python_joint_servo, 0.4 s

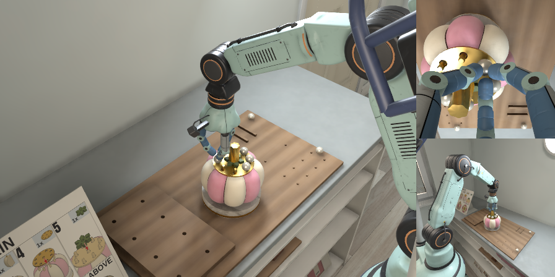R joints -6 17 98 0 57 37, 473 53 172, 0 1 -100, 86 -51 -1, 8, tips 0 -12 147, 10 6 147, -10 6 147. Torso joints 269. Base. Camera -87 742 970, 50 -58 -65, -75 -67 2
arm.servo_j([-0.108, 0.290, 1.707, -0.008, 1.003, 0.644])
arm.gripper.move(0.008)
arm.move_thumb(0.000, -0.012, 0.147)
arm.move_index(0.010, 0.006, 0.147)
arm.move_middle(-0.010, 0.006, 0.147)
torso.move(0.269)
base.move(0.000, 0.000, 0.000)

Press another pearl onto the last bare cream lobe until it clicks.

arm.servo_j([-0.041, 0.209, 1.683, 0.004, 1.106, 0.621])
arm.gripper.move(0.038)
arm.move_thumb(0.000, -0.027, 0.146)
arm.move_index(0.024, 0.014, 0.146)
arm.move_middle(-0.023, 0.013, 0.147)
